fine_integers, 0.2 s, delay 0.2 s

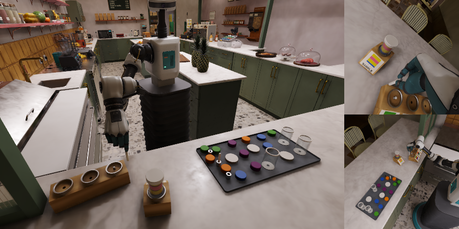R 538 -444 181, 0 0 -100, 98 -21 0, 0, tips 15 38 125, 16 56 126, 7 45 65, -10 43 58, -21 41 53. Base. Camera 1051 -531 580, -77 42 -48, 49 87 -2
53751,-44366,18054,24375,19753,22,0,1523,3766,12450,1608,5641,12603,678,4471,6506,-982,4272,5815,-2142,4138,5253,0,0,0

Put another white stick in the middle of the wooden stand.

51154,-53968,17638,25036,18979,27,0,1675,4500,12231,1718,4903,12377,677,4470,6518,-988,4276,5822,-2092,4139,5207,3,-9,0
